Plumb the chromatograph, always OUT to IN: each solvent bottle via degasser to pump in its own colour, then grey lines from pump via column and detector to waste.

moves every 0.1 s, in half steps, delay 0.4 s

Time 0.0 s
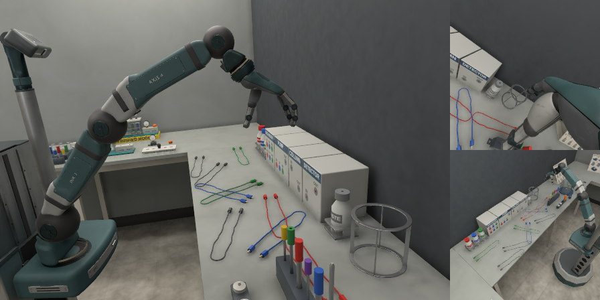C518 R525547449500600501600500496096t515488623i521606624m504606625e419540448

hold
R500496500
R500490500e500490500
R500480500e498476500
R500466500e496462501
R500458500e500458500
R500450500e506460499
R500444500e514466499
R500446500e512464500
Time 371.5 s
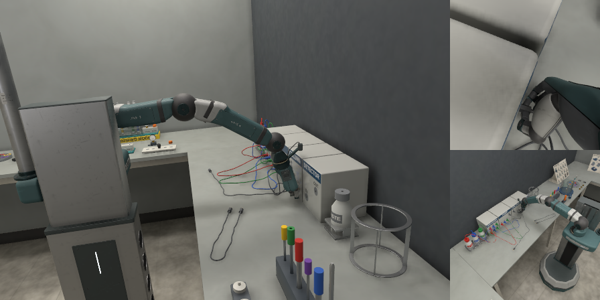C518 R558639536529574561504563422001t514536605i519557608m507545563e459544521

R500500500t500496501i500503500
R487502498500496498500t500494501i499506499m500499502
R475502497499494496500t503494501i499506499m500499506
R473502495499494492500t503498500i499503500m500498507
R477504494499494492500m500499507
R487504496499496494500t502502499m500500505
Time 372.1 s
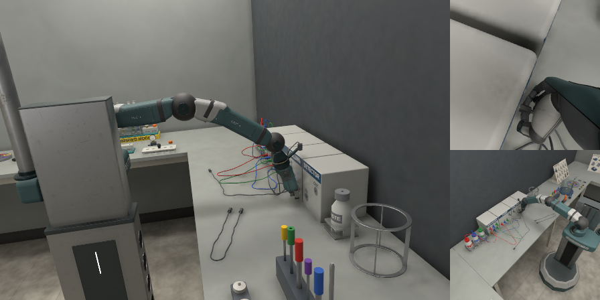C518 R558639536529574561505563422006t514532606i518560608m507545563e459542521

R494502499500498498500t501501500m500501504
hold
Rt501504500i501495500
hold
Rt500504500i500495500
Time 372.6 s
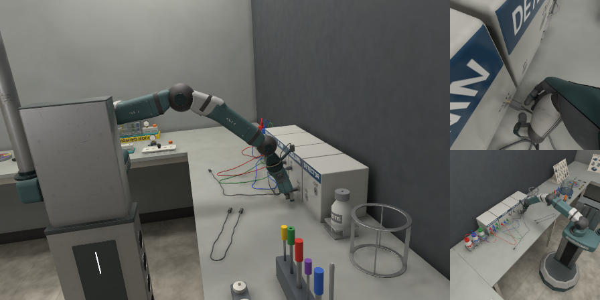C518 R553640535530573562512561422010t517529606i517565608m507543572e458535521

Ri501495500
Rt500502500i501495500
Rt500502500i501495500
Rt500503500i500495500
Rt500503500i500496500
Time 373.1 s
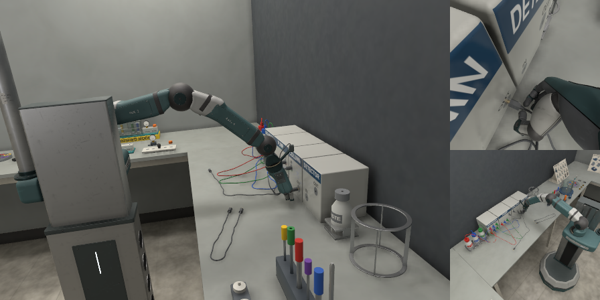C518 R553640535530573562512561422003t518534607i518559608m507544574e458535521

Rt500501498i500497498
Rt501506496i502493495m500500498
Rt501510494i502489493m500500497
Rt501510495m500500497
Rt501510495i501490494m500500497
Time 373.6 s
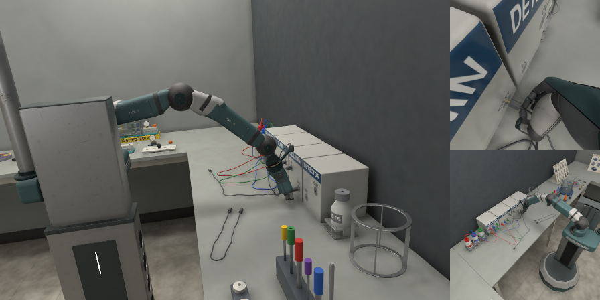C518 R553640535530573562512561422000t518536607i519553609m507544574e458535521

R502498500m500500497
Rt501511495i501490494m500500497
Rt501512494i502489493m500500497
Rt502513493i503487492m500500497
R502500502t502516491i503485490m500500497
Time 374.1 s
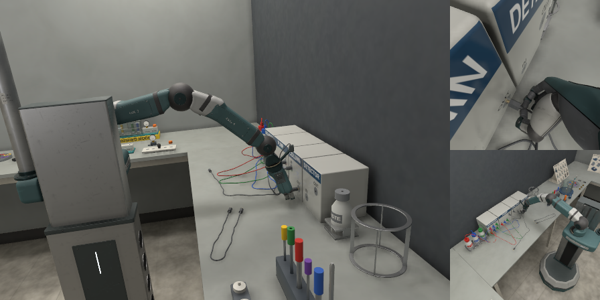C518 R553640535530573562512561422000t518537606i520551607m507544570e458535521

R507498505i503485489m500500497
R514498508t502516490
R518496507500498500500m500501498
R520496506t503516491
R522496506
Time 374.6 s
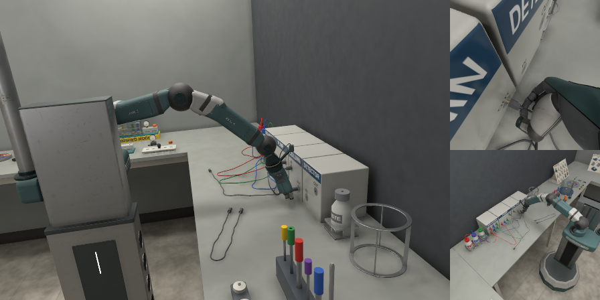C518 R553640535530573562512561422000t518538606i519551607m507544565e458535521

R524496508
R522496506
hold
hold
hold
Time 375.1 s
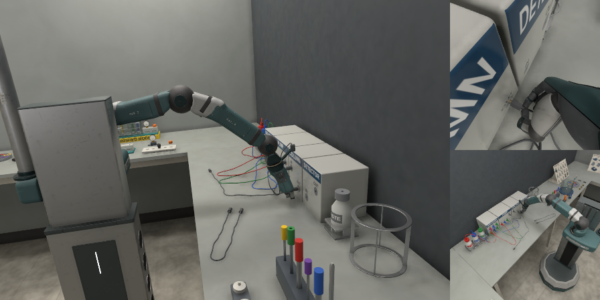C518 R554640536529573562512561422000t515539604i519552607m507545563e458538521

R504498501
R496500501
R496500501
hold
hold
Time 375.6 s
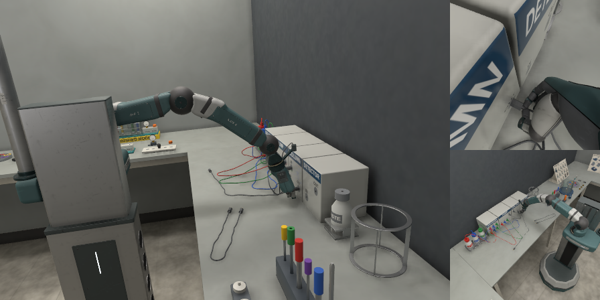C518 R555640536530573562512561422000t515539604i519552607m507545563e458538521

Ri503485490
Rt503508496i502491494m500500502
Rt502497500i499504499m500499506
Rt502490502i498513501m499499510
Rt502488503i498514501
Rm500500505
